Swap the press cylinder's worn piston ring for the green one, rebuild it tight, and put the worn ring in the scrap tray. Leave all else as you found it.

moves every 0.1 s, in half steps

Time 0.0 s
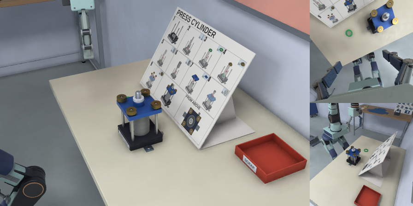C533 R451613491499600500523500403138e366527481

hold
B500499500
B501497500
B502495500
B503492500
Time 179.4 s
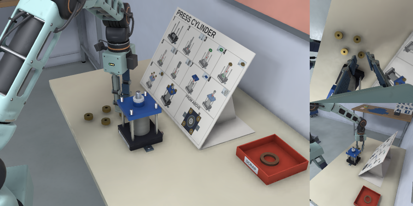C533 R473660491499600499539501592038e457550414

hold
hold
R500510500
R501520499
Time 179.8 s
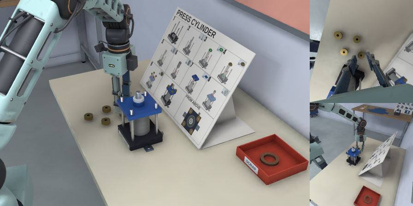C533 R473661491500600499539501592037e457550415

R501524499
R499520499
R500516500
R500512500
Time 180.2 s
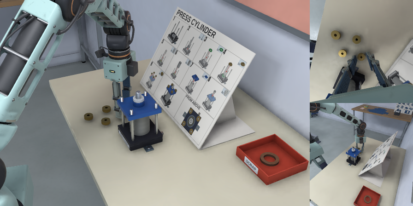C533 R473665491499600499539501592038e458551416

R500508500
hold
hold
R500500500500500500463
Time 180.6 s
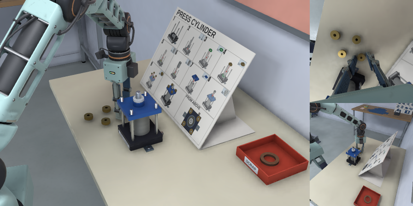C533 R473666491499600499539501592037e459552416

hold
hold
hold
hold
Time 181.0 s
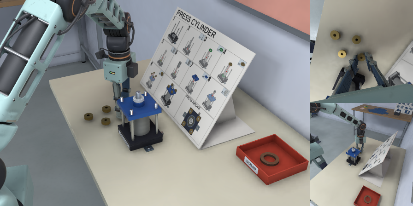C533 R473666491499600499539501592027e459552416

hold
R500496500500498500500
R500482500500494500500
R501464499500488500500
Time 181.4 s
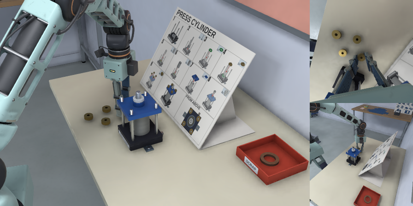C533 R473664490500600499536501593027e458551416

R501440496500478500500
R501418493500472500500
R503404483501470501500
R508402472499470501500
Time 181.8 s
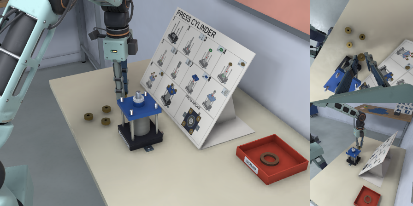C533 R474645488500600500516500599027e456545408

R512406459499470501500
R513410449499470501500
R516420435499470501500
R517432425499470501500
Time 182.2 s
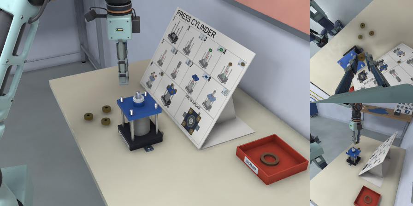C533 R477626476499600500492500600027e451537396

R520448413499470501500
R521466409499470501500
R521494415500468500500
R518520426499468499500
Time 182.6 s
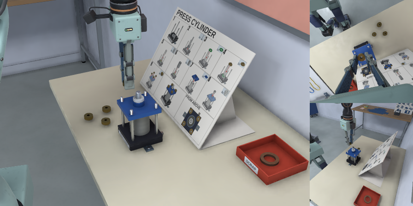C533 R481621459499600501472499596027e442531383

R513540449497470500500
R508548472497474500500
R504546487499484499500
R501532496500494500500
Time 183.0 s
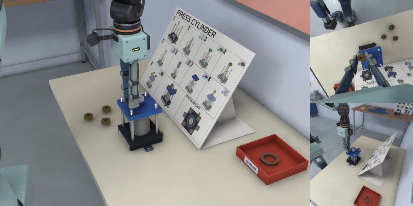C533 R483631451499600500455500589027e441530380

R501514499
hold
R499500499
hold
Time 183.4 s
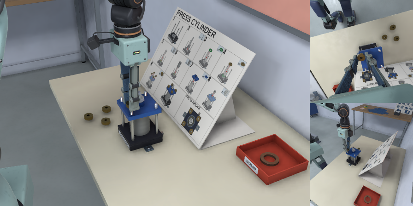C533 R483632451499600500454500589027e442531381

R500502500
R499506501501500499500
R499512501
R499514501
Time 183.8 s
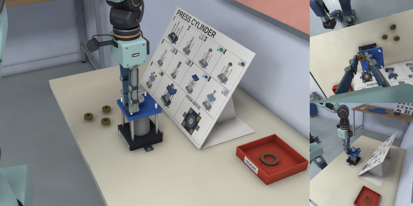C533 R483634451499600500454500589027e442531381

R500514500
R500514500
R499514501
R499510501
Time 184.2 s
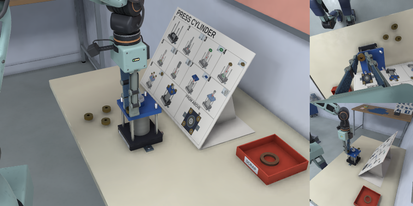C533 R483637451499600500455499589027e443531381

hold
hold
R500506500500548500500
R500506500500598500500
R500506500501616501500
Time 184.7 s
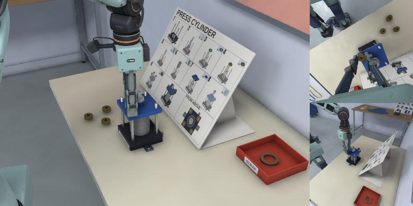C533 R483637451500600500488500599027e442531382

R500506500501620501500
R500506500500620503500
R500506500500620503500
R500506500500620500500
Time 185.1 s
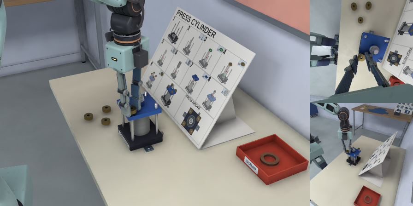C533 R483637451499600500570500572027e440530383

R500506500500620500500
R500506500499620501500
R500506500499618501500
R500506500501620501500
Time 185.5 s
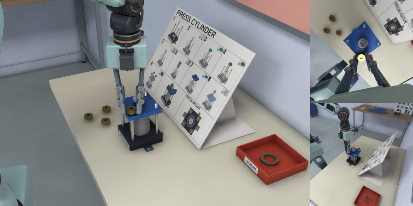C533 R483637451500600500599500490027e438530385

R500506500501620501500
R500506500500618503500
R500506500500618503500
R500506500501620501500
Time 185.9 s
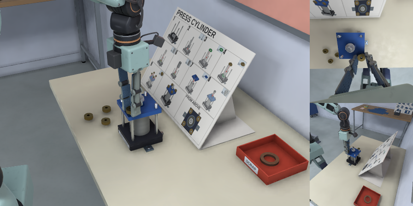C533 R483637451500600500555500417027e437530386

R500506500501620501500
R500506500501620501500
R500506500501620501500
R500506500501620501500
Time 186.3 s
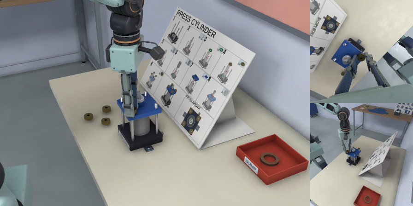C533 R483637451500600500469500405027e436530387

R500506500501620501500
R500506500500618500500
R500506500500612500510
R500506500501570501507
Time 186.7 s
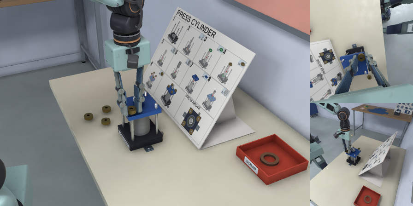C533 R483638451500600499407499462029e435530388

R500504500500526500500
R500498500
R499498501500492500500
R500500500500450500500
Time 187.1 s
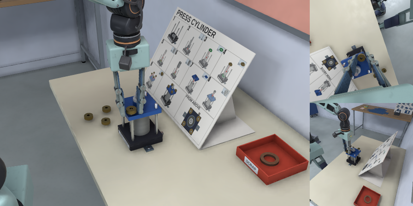C533 R483638451499600500404499471034e435530388

R500500500500406500500
R500500500500386500500
R500500500500382500500
R500500500500382500500
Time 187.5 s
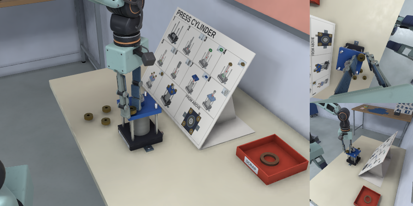C533 R483638451499600500453499412034e435530387

R500500500500382500500
R500498500500380500500
R500498500500382500500
R500500500500384500500
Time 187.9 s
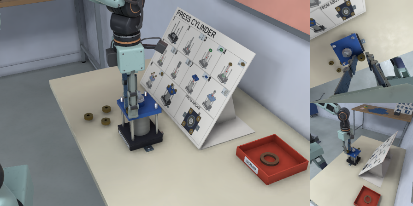C533 R483637451499600500540500408034e437530386

R500500500500384500500
R500500500500382500500
R500500500500382500500
R500500500500382500500
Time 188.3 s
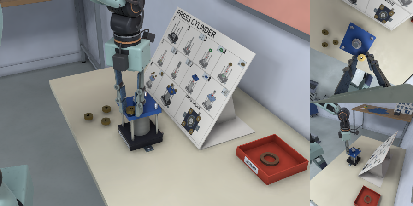C533 R483638451499600500597501474034e438530385

R500500500501384499500
R500500500501382499500
R500498500500382500500
R500498500500382500500
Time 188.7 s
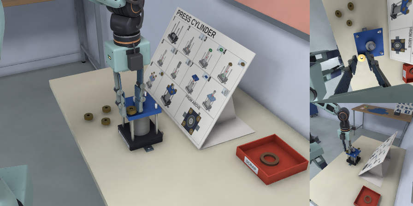C533 R483637451499600500581501558034e440530384

R500500500501382499500
R500500500501382499500
R500500500499382499500
R500500500499382499500
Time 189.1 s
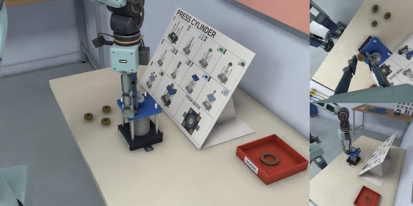C533 R483637451499600500506500600034e441531383

R500500500500390500466
R501500499500432500500
R500500500500476500500
hold
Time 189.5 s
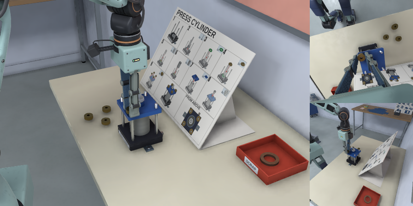C533 R483637451499600500454500589027e443531382

hold
hold
R500500500500508500500
R500500500500550500500
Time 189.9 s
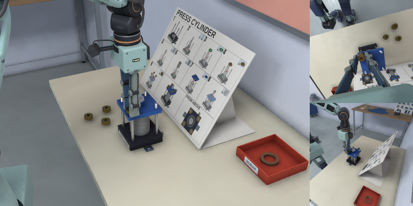C533 R483637451499600500456500590027e443531382

R500500500500594500500
R500500500500612500500
R500500500500616500500
R500500500501618501500
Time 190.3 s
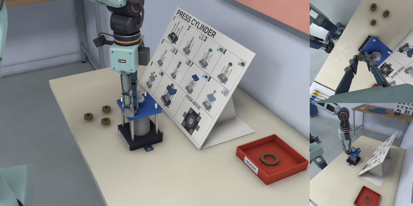C533 R483637451499600500533500595027e441531383

R500500500501618501500
R500500500500618500500
R500500500500618500500
R500500500500618500500
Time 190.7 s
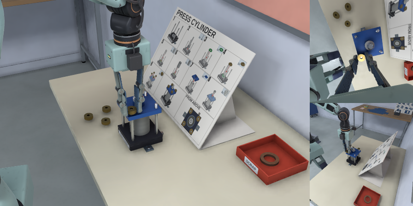C533 R483637451499600500594501534027e439530385

R500500500500618500500
R500500500501618501500
R500500500501618501500
R500500500499618501500
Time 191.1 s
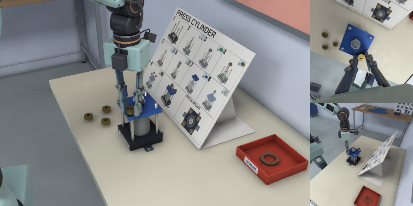C533 R483637451500600500591500458027e437530386

R500500500500618503500
R500500500501618501500
R500500500500618500500
R500500500500618500500
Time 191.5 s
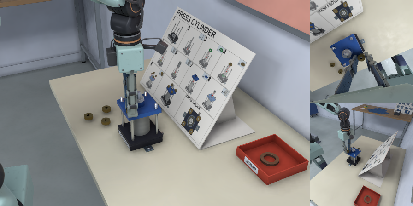C533 R483637451499600499513499401027e436530387

R500500500500618500500
R500500500500618500500
R500500500500618500500
R500500500500618500500
